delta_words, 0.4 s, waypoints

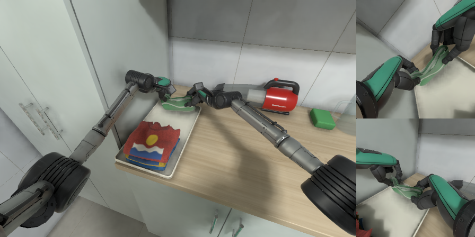R 32 422 579, -58 79 23, 2 -26 96, 0, tips 16 40 123, 23 56 125, 6 54 124, -10 43 56, -22 42 51. L -58 417 611, 6 96 26, -39 26 -88, 0, tips 16 -40 124, 24 -55 125, 8 -54 125, -10 -43 56, -22 -42 51. Base. Head 10 38. Camera 1384, -1 66 75, 100 1 0

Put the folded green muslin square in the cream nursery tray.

R left 4 down 14 near 10t501519492i499489496m499490495r500498501l500500501 L left 4 down 12 near 10t503478491i498511495m498512494r500500500l500500500 B500500500
